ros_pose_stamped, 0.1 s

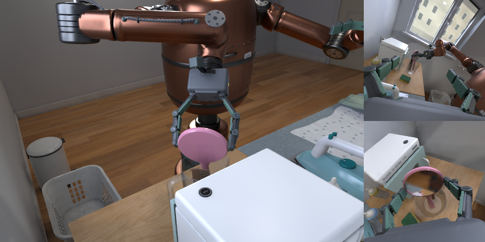R 564 -437 218, 53 -52 -67, -71 -70 -1, 114. L 609 29 382, -15 -99 -7, -97 13 22, 138. Camera 1002 -751 561, -76 45 -46, 54 84 -6
right_pose: {position: {x: 0.5644, y: -0.4367, z: 0.2179}, orientation: {x: 0.842, y: -0.353, z: 0.379, w: 0.151}}
right_gripper: {position: 0.1138}
left_pose: {position: {x: 0.6095, y: 0.0291, z: 0.3821}, orientation: {x: 0.534, y: -0.500, z: 0.386, w: 0.562}}
left_gripper: {position: 0.1380}

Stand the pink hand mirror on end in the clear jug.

right_pose: {position: {x: 0.5594, y: -0.4322, z: 0.1845}, orientation: {x: 0.843, y: -0.353, z: 0.377, w: 0.150}}
right_gripper: {position: 0.1030}
left_pose: {position: {x: 0.6093, y: 0.0292, z: 0.3821}, orientation: {x: 0.534, y: -0.500, z: 0.386, w: 0.562}}
